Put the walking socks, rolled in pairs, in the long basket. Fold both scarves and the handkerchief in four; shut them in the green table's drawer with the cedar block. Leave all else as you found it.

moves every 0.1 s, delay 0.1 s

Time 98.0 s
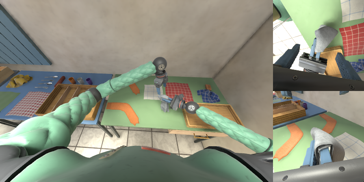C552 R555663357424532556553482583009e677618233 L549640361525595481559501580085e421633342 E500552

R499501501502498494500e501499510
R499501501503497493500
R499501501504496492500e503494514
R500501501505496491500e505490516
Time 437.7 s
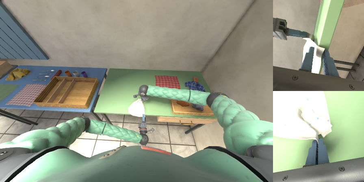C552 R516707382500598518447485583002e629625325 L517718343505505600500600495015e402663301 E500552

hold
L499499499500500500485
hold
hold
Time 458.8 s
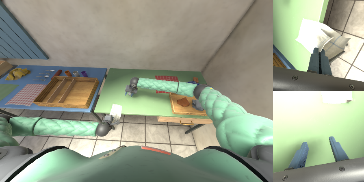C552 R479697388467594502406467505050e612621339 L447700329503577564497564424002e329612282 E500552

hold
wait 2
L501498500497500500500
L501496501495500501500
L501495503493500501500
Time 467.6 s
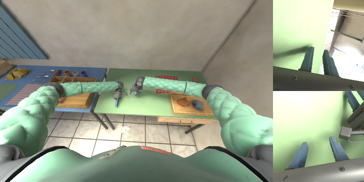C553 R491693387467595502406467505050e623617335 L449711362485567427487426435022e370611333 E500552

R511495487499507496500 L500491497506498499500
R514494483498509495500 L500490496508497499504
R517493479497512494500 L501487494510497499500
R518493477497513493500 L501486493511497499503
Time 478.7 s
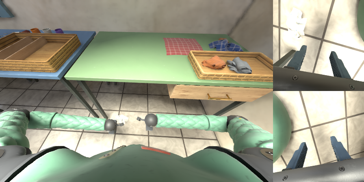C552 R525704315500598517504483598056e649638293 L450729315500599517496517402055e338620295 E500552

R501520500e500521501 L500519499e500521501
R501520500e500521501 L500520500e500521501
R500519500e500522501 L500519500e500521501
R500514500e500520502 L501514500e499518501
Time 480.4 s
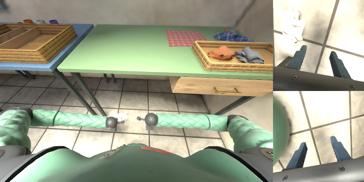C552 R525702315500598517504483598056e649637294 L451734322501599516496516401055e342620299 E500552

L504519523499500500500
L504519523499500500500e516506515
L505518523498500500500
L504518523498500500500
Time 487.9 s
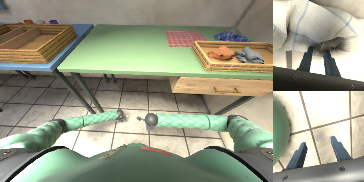C552 R525702315500598517504483598056e649637294 L455779349500600500599500486026e369652293 E500552

hold
hold
hold
L500501499500500499492
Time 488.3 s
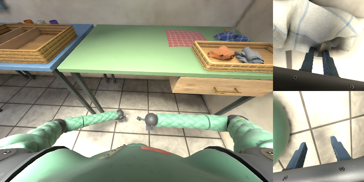C552 R525702315500598517504483598056e649637294 L455779349499600500599501486021e369652293 E500552

hold
hold
hold
L500501499500500500493
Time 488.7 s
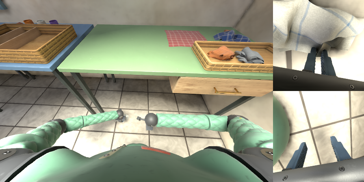C552 R525702315500598517504483598056e649637294 L455779349500600500599500486013e369652293 E500552

L500501498500500500493
hold
hold
hold
hold
L500501499
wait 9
L500502499
hold
L500501499
hold
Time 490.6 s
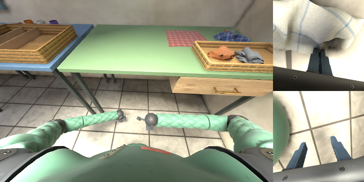C552 R525702315500598517504483598056e649637294 L456780349500600501599500486003e369652292 E500552

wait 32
L500502499
hold
L500501498
hold
hold
L500501499499500500495
hold
hold
hold
hold
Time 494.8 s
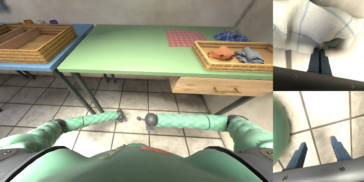C552 R525702315500598517504483598056e649637294 L456780349500600500599500486002e369652293 E500552

hold
L499495498
L500488497
L500478497
L500471496
L500467494
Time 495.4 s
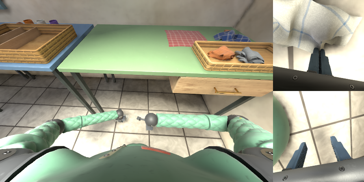C552 R525702315500598517504483598056e649637294 L455773347500600500599500486002e365649291 E500552

L500465492e483487500
L501464490e483486500
L501464489
L502466486
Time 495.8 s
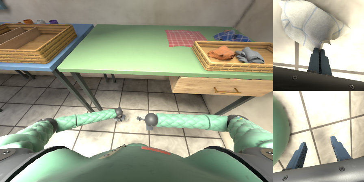C552 R525702315500598517504483598056e649637294 L456759344500600500599500486002e357644291 E500552

L502466484
L503468482
L504467480
L505468479e488491496
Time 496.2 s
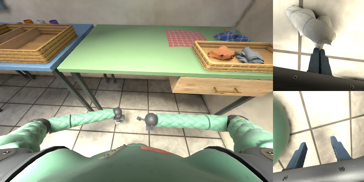C552 R525702315500598517504483598056e649637294 L457746338500600500599500486002e353641288 E500552

L504467479e489490497
L504467480e490491497
L503467480e490492496
L503468482e491492497
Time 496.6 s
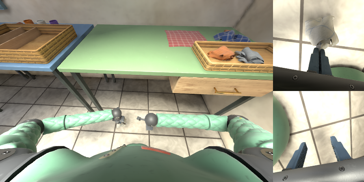C552 R525702315500598517504483598056e649637294 L459731328500600500599500486002e346636286 E500552

L503467485e492492498
L501465488e491491500
L501465490e491490502
L501465491
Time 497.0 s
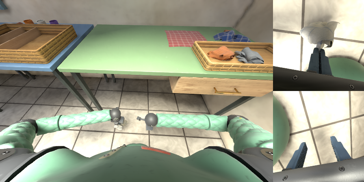C552 R525702315500598517504483598056e649637294 L459716322500600500599500486002e342631286 E500552

L500464492500500500500
L500463492
L500463494
L500466496
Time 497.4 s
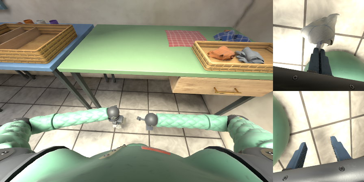C552 R525702315500598517504483598056e649637294 L460701319500600500599500486002e339627286 E500552

L500469496
L500476497
L500482498e498494506
L501490499
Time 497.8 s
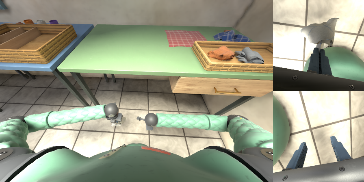C552 R525702315500598517504483598056e649637294 L459689317500600500599500486002e338624287 E500552

hold
hold
hold
hold
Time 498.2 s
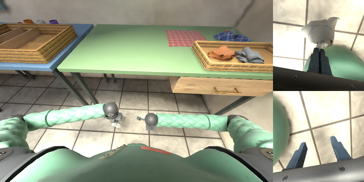C552 R525702315500598517504483598056e649637294 L460688317500600500599500486002e338624288 E500552

hold
hold
hold
hold
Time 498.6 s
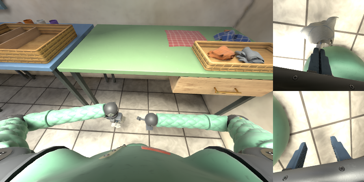C552 R525702315500598517504483598056e649637294 L460688317500600500599500486002e338624288 E500552

hold
R500497500 L500497500
R500494500e499495500 L500494500e500494500
R500491500e499490500 L500490499e500490500
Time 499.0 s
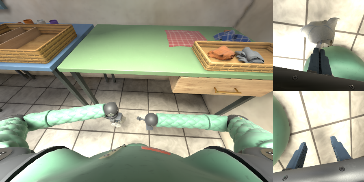C552 R525702316500598517504483598056e649636294 L460687317500600500599500486002e338623288 E500552

R500488499e500487500 L500487499e500487500
R500485499e500485501 L500485500e501486500
R501481500e500482501 L500482500e501483500
R501478500e500480501 L500478499e500480501
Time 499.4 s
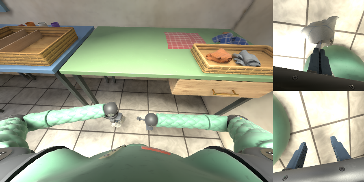C552 R525702315500598517504483598056e649636294 L459688317500600500599500486002e338623288 E500552

R500475499e500479501 L500475499e500479502
R500474499e499479501 L501473500e500479502
R500475500e499479501 L501475500e501479501
R500477500e499479501 L500477499e500479501
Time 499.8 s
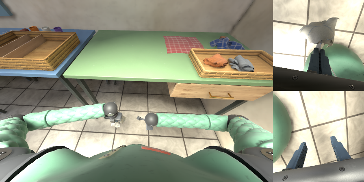C552 R525701315500598517504483598056e649635294 L460686317500600500599500486002e338622288 E500552

R500478500e499479501 L500479499e500479500
R500480499e500479500 L500480500e501480500
R500478500e500478500 L500478500e501479500
R501479500e500479501 L500478499e500479501
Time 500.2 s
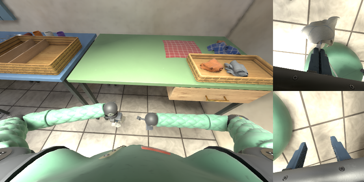C552 R525701315500598517504483598056e649635294 L459686317500600500599500486002e338622288 E500552

R501478499e500479501 L501477499e500479501
R500478499e499479501 L501478500e501479501
R500478500e499479501 L500478500e501479501
R500479500e499479501 L500479499e500479500
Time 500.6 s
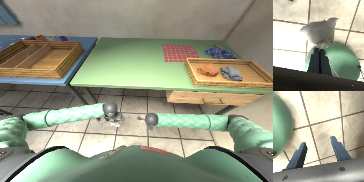C552 R525701315500598517504483598056e649635294 L460686317500600500599500486002e338622288 E500552

R500477499e500478501 L500477499e500479501
R500478499e500480501 L500478499e501480501
R501479500e500480500 L500478500e501480501
R501479500e500480500 L501479500e501480501
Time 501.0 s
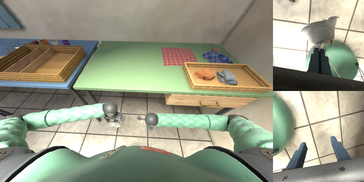C552 R525700315500598517504483598056e649636294 L459686317500600500599500486002e338623288 E500552

R500479499e499479501 L501479499e501479501
R500477499e499479501 L500478499e500479501
R500477500e499479501 L500477499e500479501
R500479500e500479501 L500478499e501480501
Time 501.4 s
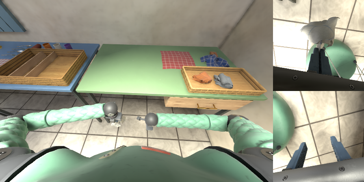C552 R525700315500598517504483598056e649635294 L459686317500600500599500486002e338622288 E500552

R500479499e499479501 L500479500e501480501
R501479499e500479501 L500479500e501480501
R501479499e500480501 L501479499e501480501
R500480500e499480501 L501479499e501480501
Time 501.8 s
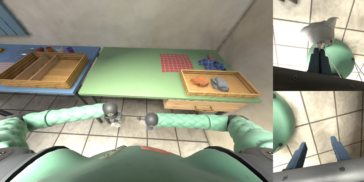C552 R525701315500598517504483598056e649635294 L459686317500600500599500486002e338622288 E500552

R500478500e499479501 L500478499e501479501
R500477499e499478501 L500477499e500479501
R500478499e500479501 L500478499e501479501
R500479499e499479501 L501479500e501480501
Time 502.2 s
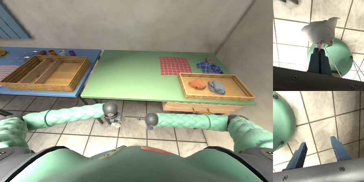C552 R525701315500598517504483598056e649636293 L459686317500600500599500486002e338622288 E500552

R501477500e500478501 L501477500e501479501
R501477499e500478501 L500477499e500478501
R500478499e499479501 L500478499e500479501
R500479499e499480501 L500479499e501480501
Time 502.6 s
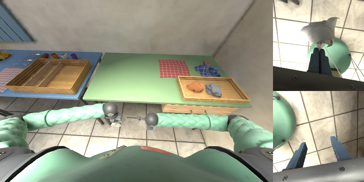C552 R525701315500598517504483598056e649636293 L459686317500600500599500486002e338622287 E500552

R500478500e499479501 L501478500e501479501
R501479500e499478501 L501478499e501479501
R500477499e500477502 L500476499e501478501
R500476499e500478502 L500476499e500478501
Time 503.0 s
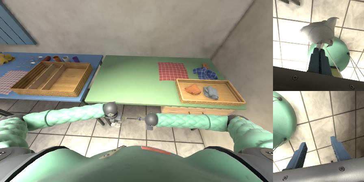C552 R525701315501598517504483598056e649635293 L460687317500600500599500486002e338622287 E500552

R500477499e499479501 L500478499e501479502
R501481499e499480501 L501481499e501480501
R501484499e499480500 L501484500e501481500
R500488500e499484500 L500487500e501485500
